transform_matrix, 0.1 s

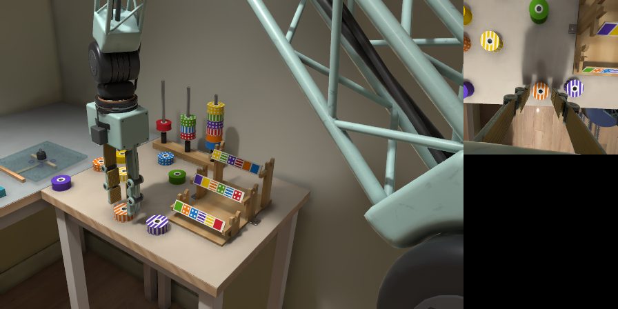R 748 -292 52, 0 0 -100, -100 8 0, 61. Base. Camera 100 252 596, 48 -76 -44, -83 -56 7
matrix: -0.078 -0.997 -0.003 0.748 -0.997 0.078 -0.001 -0.292 0.001 0.002 -1.000 0.052; gripper: 0.061
base: 0.000 0.000 0.000

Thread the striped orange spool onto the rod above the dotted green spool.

matrix: -0.078 -0.997 -0.002 0.748 -0.997 0.078 -0.001 -0.292 0.001 0.002 -1.000 0.040
